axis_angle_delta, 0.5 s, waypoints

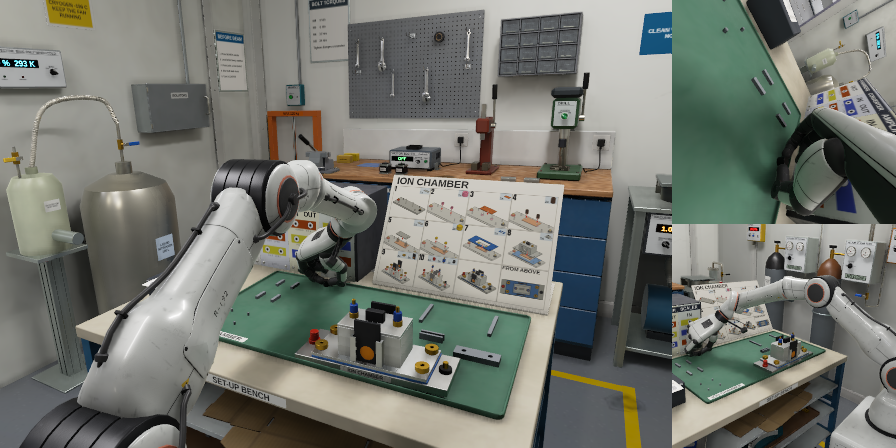R 869 153 8, 46 -5 -89, 11 99 0, 2, tips 24 49 154, 25 83 156, 9 62 99, -14 57 89, -30 56 80. Base. Camera -169 -343 491, 88 40 -27, 40 -91 -3

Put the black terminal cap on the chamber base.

position: -0.2 -0.2 1.4; rotation: -0.08 0.13 -0.99 0.5; gripper: 0.0; thumb: 0.0 0.3 0.0; index: 0.0 -0.2 0.0; middle: 0.0 0.1 -0.4; ring: -0.1 0.2 -0.4; little: 0.0 0.1 -0.3
base: 0.0 0.0 0.0
